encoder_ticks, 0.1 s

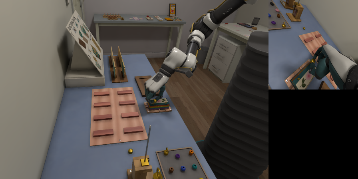R joints -28 38 109 8 -48 45, 320 -423 822, 0 0 -100, 94 -35 0, 5, tips 17 32 107, 18 60 108, 7 44 69, -10 42 61, -22 40 55. Torso joints 435. Base. Camera 892 -176 1310, -70 -44 -57, -56 82 5
1728,2482,3287,2135,1505,2558,5,17,32,107,18,60,108,7,44,69,-10,42,61,-22,40,55,435,0,0,2048

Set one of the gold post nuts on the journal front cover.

1696,2519,3283,2142,1541,2591,2,17,34,106,18,57,107,6,44,69,-10,41,61,-21,40,55,435,0,0,2048
